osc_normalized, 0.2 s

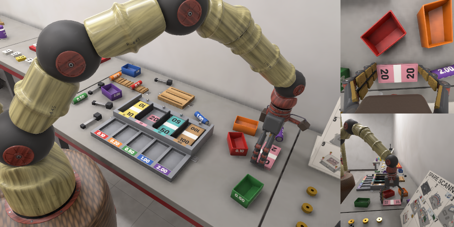R 717 -144 4, 0 0 -100, 92 40 0, 119. Base. Camera 93 -507 630, 43 68 -60, 86 -51 4

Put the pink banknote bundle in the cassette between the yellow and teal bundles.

[0.001, 0.000, 0.024, 0.000, 0.000, 0.000, -0.72, 0.000, 0.000, 0.000]
